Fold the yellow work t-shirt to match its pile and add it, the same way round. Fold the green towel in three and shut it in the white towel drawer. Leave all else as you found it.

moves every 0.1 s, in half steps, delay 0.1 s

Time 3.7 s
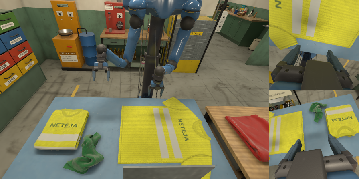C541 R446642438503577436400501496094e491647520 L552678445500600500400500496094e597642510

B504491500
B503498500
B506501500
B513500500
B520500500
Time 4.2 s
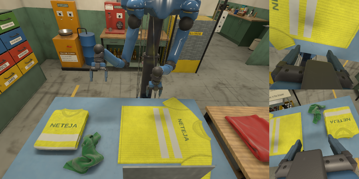C541 R444641436502576436400500496094e486647516 L550678443500600500400500496094e592642506

B525499500
B529499500
B532499500
B534500500
R504496504 B534500500
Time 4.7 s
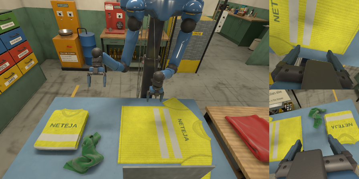C541 R444641419502577436400500497094e486647502 L550678426500600500400500496094e592642492

B533500500
B531500500
B529500500
B525500500
B520500500
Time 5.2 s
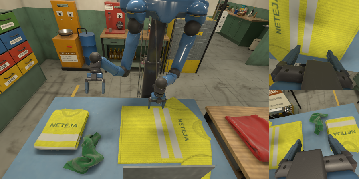C541 R445641402502577436400500497094e487647484 L551678408500600500400500496094e593642474

B514500500
B508500500
hold
hold
hold
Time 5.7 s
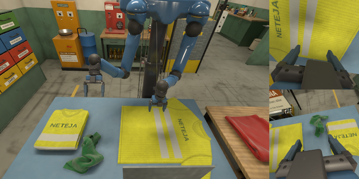C541 R445641396502577436400500497094e488647477 L551678403500600500400500496094e593642467

hold
hold
hold
hold
hold
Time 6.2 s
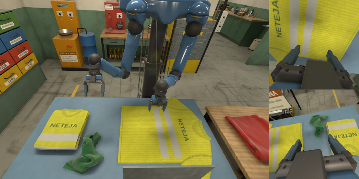C541 R445641396502577436400500496094e488647477 L551678403500600500400500496094e593642468

hold
R500500502 L500500502
R500512500e500512500 L500512500e500512500
R500530500e500530500 L500530500e500530500
R500542500e500542502 L500544500e500542500
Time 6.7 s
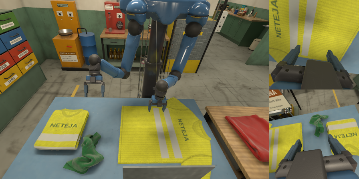C541 R445643397502577436400500497094e488648477 L551680404500600500400500496094e593643468

R500548498e504544504 L500550500e500544502
R500548500e504542504 L500546500e500542502
R500542502e502540502 L500542500e500540500
R500536502e500540500 L500536500e500540500
R500526500e494538495 L500526500e498538498
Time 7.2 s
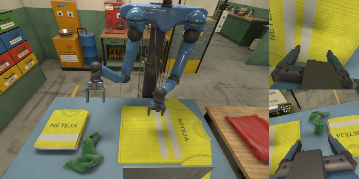C541 R445657397502577436400500497094e488662478 L551694404500600500400500496094e593657468

R500510500e494522495 Le498522498
hold
hold
hold
hold
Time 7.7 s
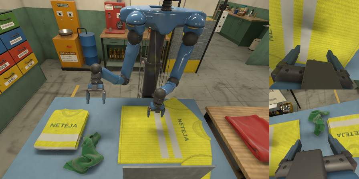C541 R445658397502577436400500497094e487665477 L551696403500600500400500496094e593660468

R515514489504488504482 L527504488500512500482
R528528476509476509500 L552506476500524500500
R534530469509472511500 L562506469500530500500
R534530471509472511500 L560506469500530500500
R532530473511472511500 L560506471500528500500
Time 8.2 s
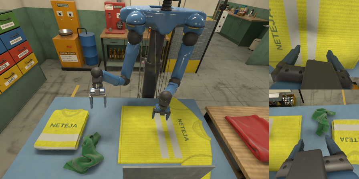C541 R451664392508580441402494479076e488664475 L562697398500600500401500514089e597660467

R532530475511472509500 L560506473500528500500
R532530475509474509500 L558506471500528498500
R532528473509474509500 L558506471500528498500
R530528473509472511500 L560504471500530500500
R530530473509472511500 L560506471500530500500
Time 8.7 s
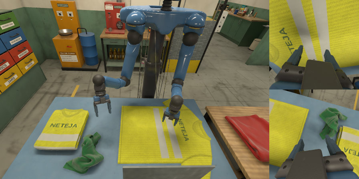C541 R460673383514587453414488451076e489663469 L580699389500600501410500544076e603660463

R530530473509472509500 L560506471498528500500
R530528475511472509500 L560506471498528500500
R530528475511474511500 L558506471500528498500
R530528473509474511500 L558506471500528498500
R528530474509472511500 L560504471500530500500
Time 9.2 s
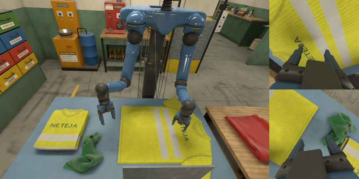C541 R468681377516592465429486431076e490661463 L595700382500600500423500564076e607659460

R528528476509472509500 L560506471500530500500
R530528475509474509500 L558506471500528500500
R530530473509474511500 L558506471500528500500
R530530473509472511500 L560504471498528498500
R528528474509472509500 L560504471498528498500
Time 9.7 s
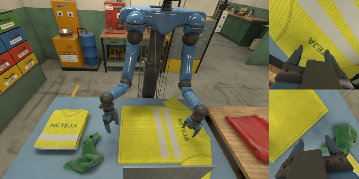C541 R477690369513597479454487412076e493657454 L613702373500600500447500585076e614655452

R526528476511472509500 L558506471500530500500
R528528476509474511500 L558506471500530500500
R528528474509474511500 L560504471500528500500
R528528474509472511500 L560504471500528500500
R528526474509472509500 L558506471498528500500
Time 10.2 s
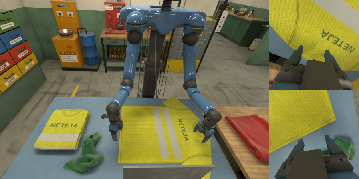C541 R484698362508599490478492403076e496653446 L628704366500600501470499595076e620650446

R528528474509474509500 L558506471498528498500
R526528472509474511500 L560504471500530498500
R524526474509474509500 L556504473500528500500
R515514485504484506500 L533502485500516500500
L510500495
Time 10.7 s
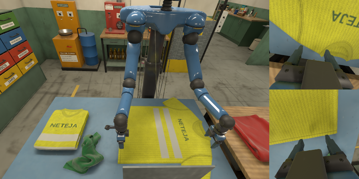C541 R491706355500600500503500400076e500645435 L644705358500600500496500600076e627642437

hold
R498498504 L498496502
R500500502500500500500
hold
R502506500 L500510500
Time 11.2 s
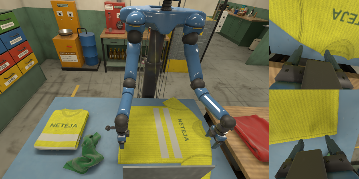C541 R491706355500600500504500400076e500644434 L644705358500600500496500600076e628641436

R500520500 L500522500
R500532500 L500530500498500500500
R500534500 L500532500
R500534502 L500534500
R500532500 L500534500
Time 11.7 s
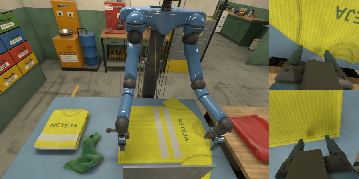C541 R491713355500600500504500400076e500644434 L644713358500600500496500600076e628640436

R502532500 L500534500
R502532500 L500534500
R500524500 L500524500
R500510500 L500510502
R500502502
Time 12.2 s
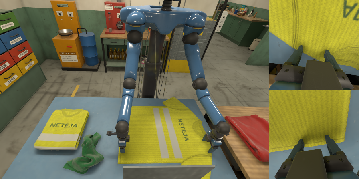C541 R492721355500600500504500400076e500642432 L644721358500600500496500600076e629637432

hold
hold
hold
hold
R500502500 L500502500
R500504500 L500506500
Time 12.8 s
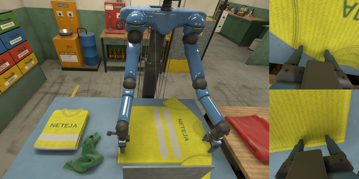C541 R492721355500600500504500400076e500642432 L644721358500600500496500600076e629637433

R500506500 L500506500
R500504500 L500504500
R500502500 L500506500
R500502500
R500504500 L500506500
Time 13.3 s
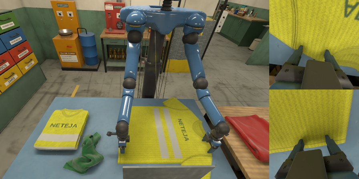C541 R492722355500600500504500400076e500641431 L644722358500600500496500600076e629635431

R500506500
R500506500
hold
R500508500 L500508500
R500508500500500500490 L500508500500500500490
R500506500500500500490 L500508500500500500490
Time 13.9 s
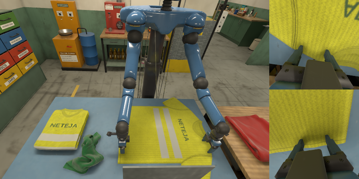C541 R492722355500600500504500400076e500641431 L644722358500600500496500600076e629635431

R500506500500500500490 L500506500500500500490
hold
L500508500
R500508500
R500508500500500500492 L500508500500500500491
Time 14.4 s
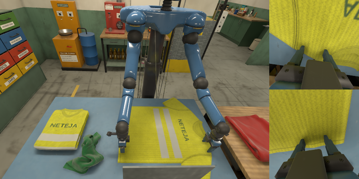C541 R492722355500600500504500400066e500641431 L644722358500600500496500600066e629635431

R500506500
L500506500500500500503
hold
R500508500500500500492 L500508500500500500493
hold
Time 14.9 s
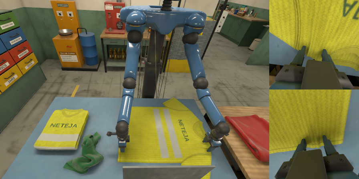C541 R492722355500600500504500400052e500641431 L644722358500600500496500600060e629635431

L498508502500500500490
R500506500 L498506502500500500490
L500506500
L500508500
R500506500500500500492 L500508500500500500492
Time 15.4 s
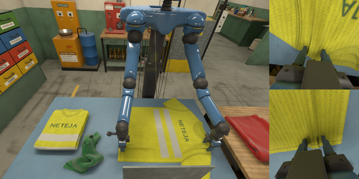C541 R492722355500600500504500400051e500641431 L644722358500600500496500600051e629635431

hold
L500508500500500500503
hold
R500508500
hold
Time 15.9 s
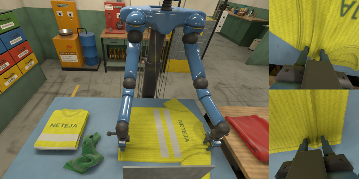C541 R492722355500600500504500400043e500641431 L644722358500600500496500600043e629635431

R500506500502500500492 L500508500500500500490
L500508502500500500490
L500508502500500500490
R500506500500500500503
hold
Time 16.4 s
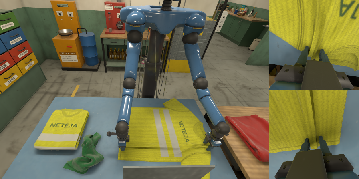C541 R492722355500600500504500400035e500641431 L644722358500600500496500600035e629635431

L500510500500500500503
R500506500500500500492 L500510500500500500491
R500506500500500500490 L500508502500500500490
R500504500500500500490 L500508502500500500490
L500508502500500500490
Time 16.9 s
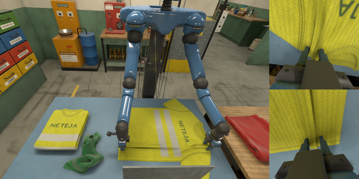C541 R492722355500600500504500400031e500641431 L644722358500600499496501600038e629635431

R500506500
L500510502500500500503
R500506500500500500492 L500510502502500500492
L498508502
R500504500 L498508502500500500490
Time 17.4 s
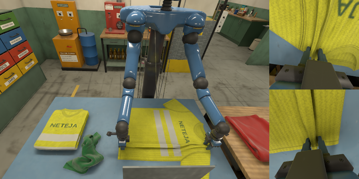C541 R492722355500600500504500400028e500641431 L644722358500600499496501600030e629634431

hold
R500506500
hold
R500506500502500500492 L500508502500500500492
hold
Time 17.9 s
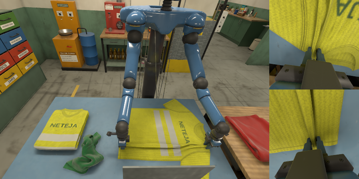C541 R492722355500600500504500400020e500641431 L644722358500600499496501600021e629635431

R500506500500500500494 L500510500500500500494
hold
L500508502
hold
hold
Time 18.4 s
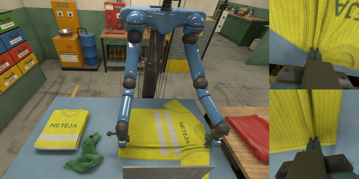C541 R492722355500600500504500400005e500641431 L644722358500600499496501600007e629635431

R500508500
L500510502
R500506500
hold
L500508502
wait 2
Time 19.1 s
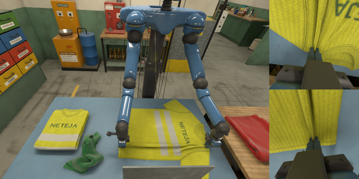C541 R492722355500600500504500400005e500641431 L644722358500600499496501600007e629636432

hold
L500510502
hold
L500508502
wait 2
L500510502
hold
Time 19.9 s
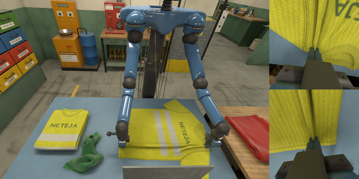C541 R492722355500600500504500400005e500641431 L644722358500600499496501600007e629636432

L500508502
hold
hold
R500508500
L500510502
R500506500
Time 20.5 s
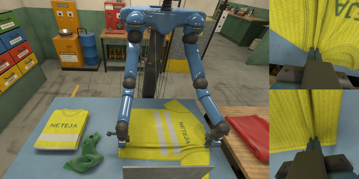C541 R492722355500600500504500400005e500641431 L644722358500600499496501600007e629636432

hold
L500508502
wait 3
L500510502
hold
L500508502
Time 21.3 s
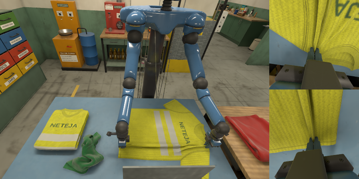C541 R492722355500600500504500400005e500641431 L644722358500600499496501600007e629635431

hold
hold
R500508500 L500510502
hold
R500506500 L500508502
hold
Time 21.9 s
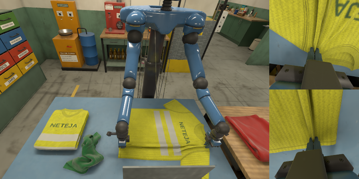C541 R492722355500600500504500400005e500641431 L644722358500600499496501600007e629635432

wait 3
L500510502
R500508500
L500508502
R500506500
hold
hold
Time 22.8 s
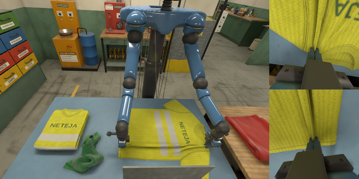C541 R492722355500600500504500400005e500641431 L644722358500600499496501600007e629636432

hold
hold
L500510502
hold
L500508502
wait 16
R500492498 L500494500
R500478498498500500500 L500480500498500498500
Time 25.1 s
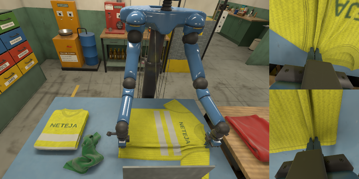C541 R492722355500600500504500400005e500641431 L644722358500600499496501600007e629636432

R500468496496500500500 L502470500
R498464498496500500500 L502466502496500500500
R498462498496500500500 L502462500496500500500
R498464498496498500500 L500464500496500500500
R500464494496498500500 L500464498
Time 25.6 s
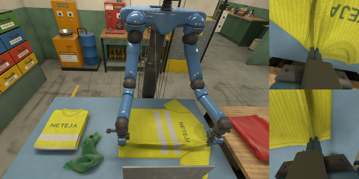C541 R491713354500600497504497400005e500645435 L644713358500600496496504600007e628642437

R500464494496500498500 L502464498498500498500
R500462496 L502462496496500498500
R498460496496500500500 L500462498496500500500
R500458496 L502460500
R500460496496500500500 L502458500496500500500
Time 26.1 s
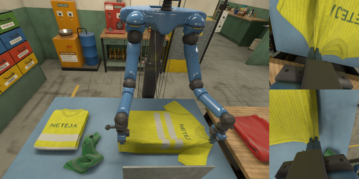C541 R491702353500600493504493400005e500646436 L644703357500600493496507600006e628644440

R500458494496500500500 L502458496
R500460494496500500500 L502460496496500498500
R499458492492500501500 L501456494492500499500
R499456492488500499500 L500456496488500499500
R500454494486500499500 L500454494486500499500
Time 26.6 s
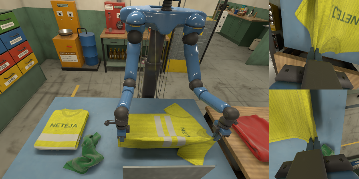C541 R491691351500599487504487401005e500646437 L644691356501599487496513599006e628645441

R499450492486500499500 L501452494486500499500
R499450490486500499500 L501450490486500499500
R501452490486500499500 L501452490486500499500
R501450490486500499500 L501450490486500501500
R499448488484500501500 L501448488486500501500
